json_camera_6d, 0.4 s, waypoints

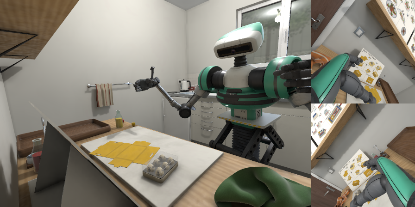R -56 -120 865, 27 21 -94, -96 10 -25, 96, tips 15 -12 123, 21 106 124, 4 106 125, -13 107 122, -28 104 102. L 309 -77 355, -84 6 54, 53 -13 84, 96, tips 15 12 123, 21 -106 124, 4 -106 125, -13 -107 122, -28 -104 102. Base. Camera 1162, -5 -99 -16
{"right": {"position": [-0.056, -0.120, 0.865], "rotation": [-0.042, -0.972, -0.231, -0.963, 0.101, -0.252], "gripper": 0.096, "thumb": [0.015, -0.012, 0.123], "index": [0.021, 0.106, 0.124], "middle": [0.004, 0.106, 0.125], "ring": [-0.013, 0.107, 0.122], "little": [-0.028, 0.104, 0.102]}, "left": {"position": [0.309, -0.077, 0.355], "rotation": [-0.120, -0.990, -0.078, 0.531, -0.130, 0.838], "gripper": 0.096, "thumb": [0.015, 0.012, 0.123], "index": [0.021, -0.106, 0.124], "middle": [0.004, -0.106, 0.125], "ring": [-0.013, -0.107, 0.122], "little": [-0.028, -0.104, 0.102]}, "base": [0.000, 0.000, 0.000]}

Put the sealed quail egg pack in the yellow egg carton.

{"right": {"position": [-0.060, -0.117, 0.862], "rotation": [-0.046, -0.971, -0.234, -0.962, 0.106, -0.252], "gripper": 0.096, "thumb": [0.015, -0.012, 0.123], "index": [0.021, 0.106, 0.124], "middle": [0.004, 0.106, 0.125], "ring": [-0.013, 0.107, 0.122], "little": [-0.028, 0.104, 0.102]}, "left": {"position": [0.304, -0.074, 0.352], "rotation": [-0.124, -0.989, -0.081, 0.532, -0.135, 0.836], "gripper": 0.096, "thumb": [0.015, 0.012, 0.123], "index": [0.021, -0.106, 0.124], "middle": [0.004, -0.106, 0.125], "ring": [-0.013, -0.107, 0.122], "little": [-0.028, -0.104, 0.102]}, "base": [0.000, 0.000, 0.000]}
